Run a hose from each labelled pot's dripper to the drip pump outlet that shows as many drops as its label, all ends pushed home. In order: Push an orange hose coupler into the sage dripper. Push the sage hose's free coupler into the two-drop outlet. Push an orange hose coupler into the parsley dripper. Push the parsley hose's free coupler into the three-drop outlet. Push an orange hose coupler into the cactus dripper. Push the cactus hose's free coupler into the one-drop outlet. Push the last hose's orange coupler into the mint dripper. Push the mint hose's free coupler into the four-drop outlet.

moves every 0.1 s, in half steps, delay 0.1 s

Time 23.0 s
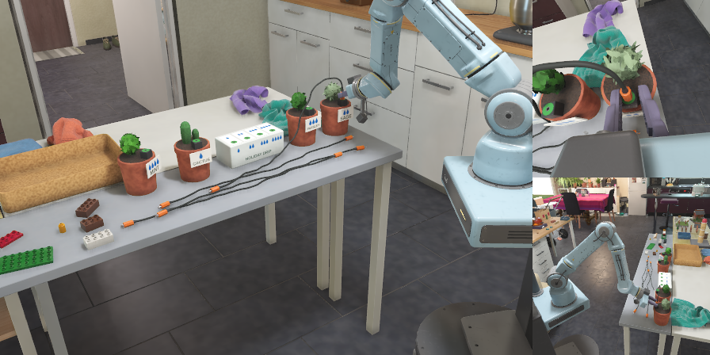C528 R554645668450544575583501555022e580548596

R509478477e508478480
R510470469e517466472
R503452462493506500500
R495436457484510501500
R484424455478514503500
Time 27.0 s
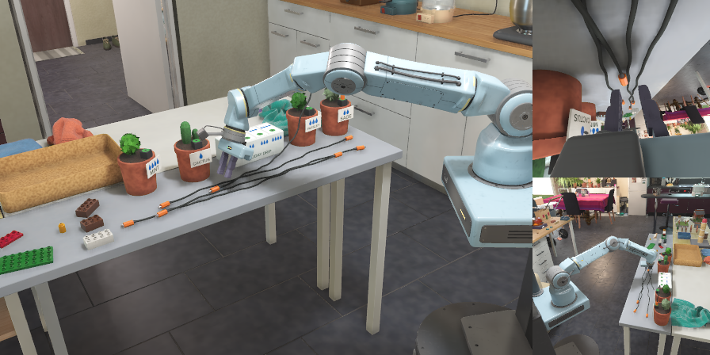C528 R461669581466589469567500426022e543591559

hold
R486502493500502500485
R468508485500506500500
R459514482500512500500
R458514480500518500500
R463516481501518502500
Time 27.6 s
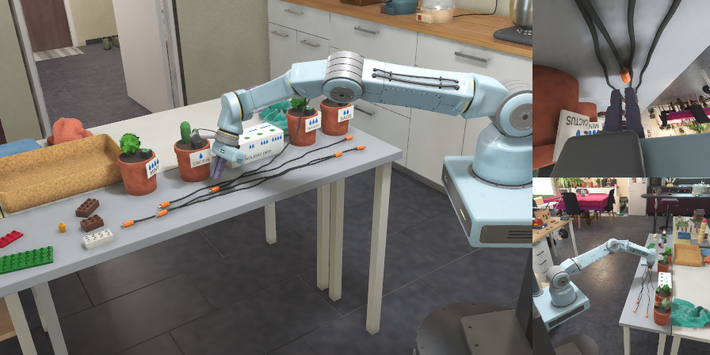C528 R455670578464589470563500422005e541597558

R469518487501516502500
R477522491498512501500
R483528492
R489526495
R494518499
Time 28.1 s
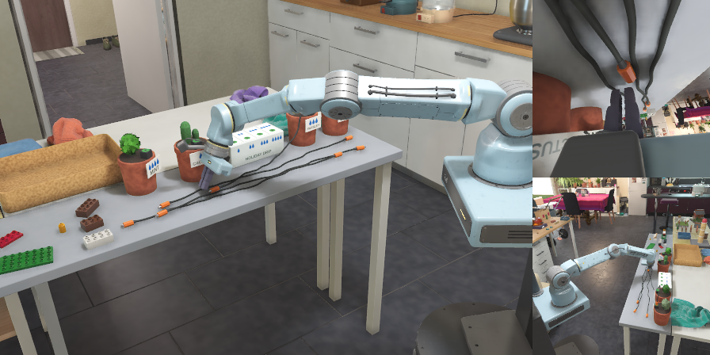C528 R447676574461588474553499415005e540608558

R497508499
hold
R504502495
R506502491500500500520
R507502488
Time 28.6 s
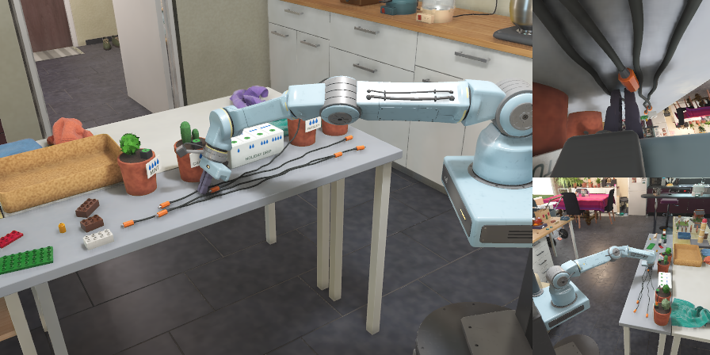C528 R447678574460588475553500415005e540610559

R506502491
R507502496
R508502502
R514502510
R521502517
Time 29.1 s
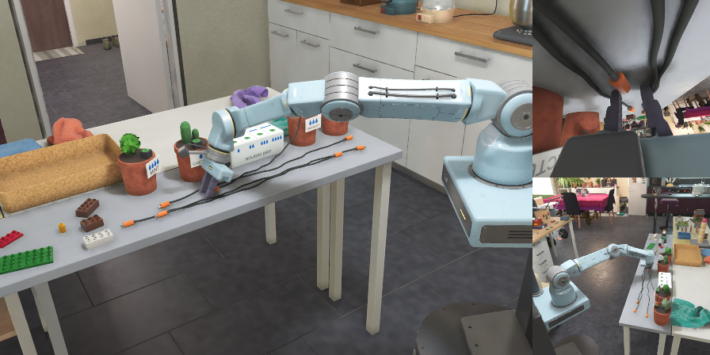C528 R448678573460588474553500415025e540607556

R525502522502500499500
R522502521
R520502518e501488497
R516502516
hold
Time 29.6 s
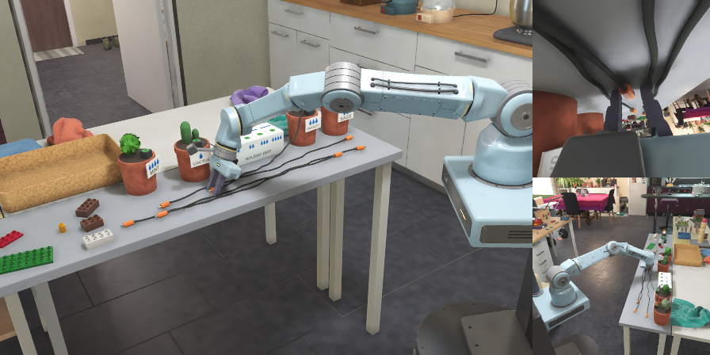C528 R454678577460588475553500415025e541601556

R503500505
R502500503500500500475
hold
hold
hold
